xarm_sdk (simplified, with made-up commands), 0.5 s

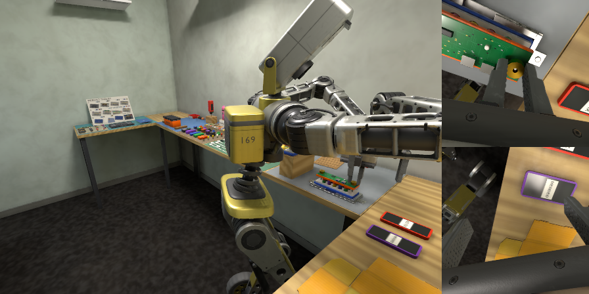R 293 -179 191, 0 0 -100, 86 -52 0, 110. L 369 -16 77, 0 0 -100, 66 -75 0, 19. Base. Camera -208 -716 498, 8 94 -33, 99 -10 -4
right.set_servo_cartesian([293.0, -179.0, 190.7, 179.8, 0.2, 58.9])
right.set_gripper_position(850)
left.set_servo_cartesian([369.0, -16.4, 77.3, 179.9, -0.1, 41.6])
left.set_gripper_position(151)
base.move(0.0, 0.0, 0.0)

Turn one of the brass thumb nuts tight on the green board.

right.set_servo_cartesian([293.0, -179.0, 190.6, 179.8, 0.2, 58.9])
left.set_servo_cartesian([369.1, -16.2, 77.2, 179.9, -0.1, -10.4])
left.set_gripper_position(2)
base.move(-0.1, 0.0, 0.0)
